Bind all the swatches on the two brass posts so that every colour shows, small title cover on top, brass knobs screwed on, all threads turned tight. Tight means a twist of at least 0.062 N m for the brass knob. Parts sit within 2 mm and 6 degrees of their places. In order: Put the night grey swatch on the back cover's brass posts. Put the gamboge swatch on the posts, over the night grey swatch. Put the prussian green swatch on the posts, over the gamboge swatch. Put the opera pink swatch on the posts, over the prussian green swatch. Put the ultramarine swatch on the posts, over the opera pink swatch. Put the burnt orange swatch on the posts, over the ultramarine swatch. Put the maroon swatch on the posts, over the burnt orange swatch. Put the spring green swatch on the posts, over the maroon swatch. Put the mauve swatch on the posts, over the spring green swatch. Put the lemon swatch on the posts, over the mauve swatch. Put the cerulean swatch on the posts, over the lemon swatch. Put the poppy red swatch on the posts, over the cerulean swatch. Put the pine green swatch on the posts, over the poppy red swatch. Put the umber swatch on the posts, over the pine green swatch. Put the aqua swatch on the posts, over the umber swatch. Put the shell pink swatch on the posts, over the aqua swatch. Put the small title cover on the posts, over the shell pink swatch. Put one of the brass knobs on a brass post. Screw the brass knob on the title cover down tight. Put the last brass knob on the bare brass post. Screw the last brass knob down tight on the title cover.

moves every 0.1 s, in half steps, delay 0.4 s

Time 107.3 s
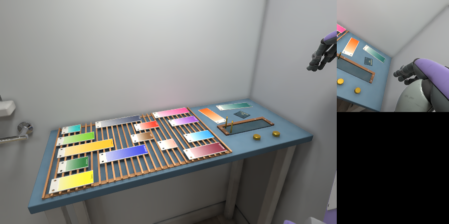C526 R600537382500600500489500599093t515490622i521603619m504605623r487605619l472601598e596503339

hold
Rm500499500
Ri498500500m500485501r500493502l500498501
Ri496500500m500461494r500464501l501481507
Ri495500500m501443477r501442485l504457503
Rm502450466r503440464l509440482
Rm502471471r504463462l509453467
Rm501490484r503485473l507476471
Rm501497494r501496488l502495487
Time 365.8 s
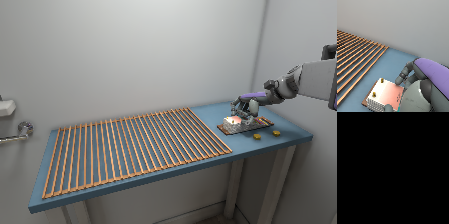C526 R557588409456588483464500593021t517519606i517577605m507534583r492530575l482531568e586538369

hold
hold
R500500498t498497501i500501501
R500498498t497494504i499504505m500501502r500500501l500501501
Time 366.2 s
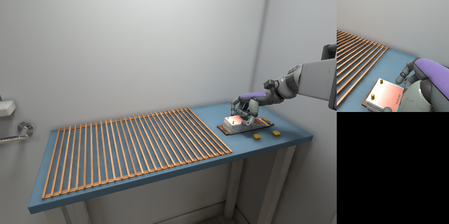C526 R557588409456588483464500593025t517516607i517579605m507534583r492530575l482531568e586538369

Rt496493504r500501502l500501502
R500496500i499502503m500501502
R500498500m499501502r499501501l500501502
R500496500t500502499
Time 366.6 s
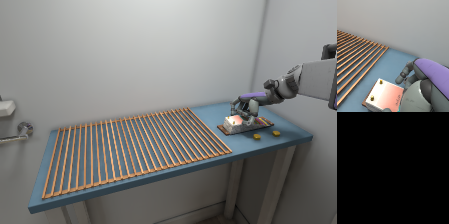C526 R557587409456588483464500593027t516515608i517580606m507534583r492530575l482531568e586538369

R500496498t502504498
hold
hold
hold
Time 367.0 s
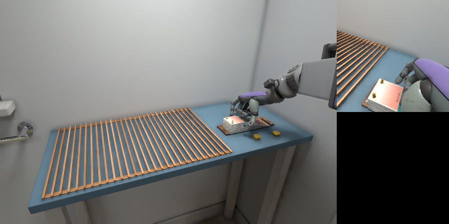C526 R557587409456588483464500593035t513509611i515583610m506536586r491531578l482532570e586537369

R500484498
R500468498
R500458498
R500460500
R500474500
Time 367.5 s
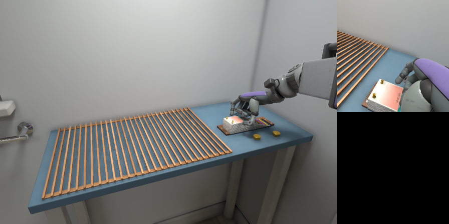C526 R557587409456588483464500593032t515512609i515583610m506536587r491532578l482532570e586537369

hold
hold
hold
R498496489501500492500t500497505i499503505
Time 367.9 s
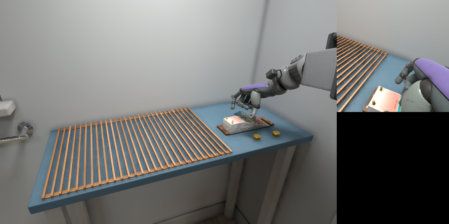C526 R557579409456588483464500593032t515512609i515583610m506536587r491532578l482532570e586530369

R493496481501502482500t500494509i499507510
R491496470503502472500t500492511i500506511
R488498465501502468500t500490508i501506506
R488498463502500466500t500489504i501510500
R488498463502500466500t501490501i501510498
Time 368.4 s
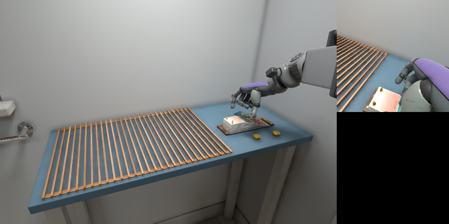C526 R557579408459590484464501593034t515511612i515585613m506536587r491532578l482532570e586530368

R490496464504498466500i500507498
R488496465504498466500t500497500
R489498470501498470500
R492498474500500476500
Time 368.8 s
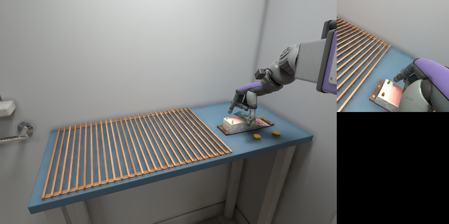C526 R555579401482597485466508594055t515497622i515598620m506536587r491532578l482532570e574524359

R497498483501500484500
hold
hold
hold
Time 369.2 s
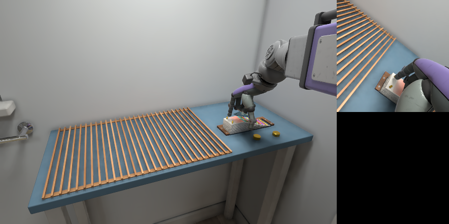C526 R554579396500599486467513594060t515493622i515600619m506536587r491532578l482532570e566521353

hold
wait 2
R500504500
R500510500
R500514500
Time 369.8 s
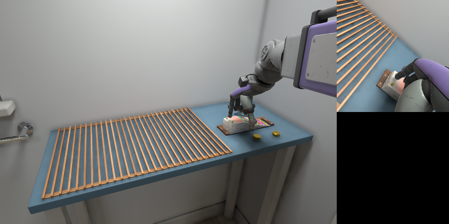C526 R554579394505599487468514594060t515493622i515601619m506536587r491532578l482532570e562520351

R500514498
R500512498
R500512498
hold
hold
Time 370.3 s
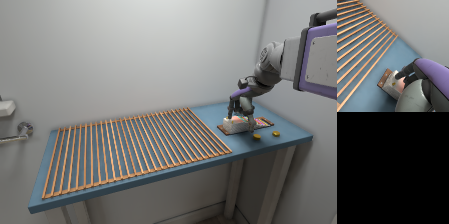C526 R554581394505599487468514594060t515493622i515601619m506536587r491532578l482532570e562522351

hold
hold
R502488500
R502476500
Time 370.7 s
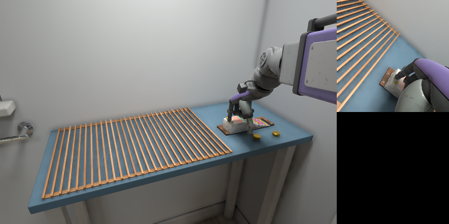C526 R554583394505599487468514594060t515493622i515601619m506536587r491532578l482532570e562524351

R500468498
R500470498
R500480498
hold
R500498500
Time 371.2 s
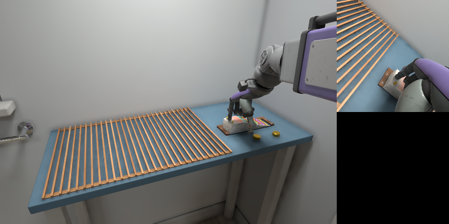C526 R554581394505599487468514594060t515493622i515601619m506536587r491532578l482532570e562522351

R500498500
hold
R503500505t500503500
R508502513502496500500t500506500i500497501
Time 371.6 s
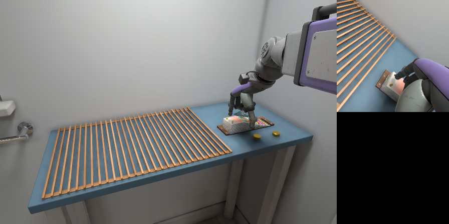C526 R554577394505599487468514594060t515493622i515601619m506536587r491532578l482532570e562519351

R515504529502494502500t500509500i500493502
R521508542504492503500t500509498i500491502
R527512557504488503500t500511491i500491499
R535516571506486501500t500510488i500490492
R539518580508484503500t500509488i500490487
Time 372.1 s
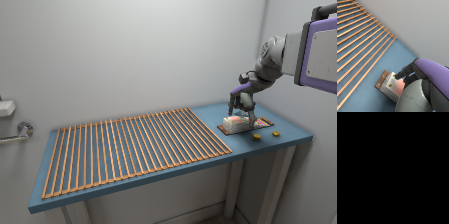C526 R554577395505599487467514593056t515496622i515600620m506536587r491532578l482532570e563519352

R539520582508484503500i501491486
R539520580508484503500t501505496i501497493
R539522580508484503500t500503498i500499500
R539524580508484503500t501510498i501491499m501499497r500499497l501499498
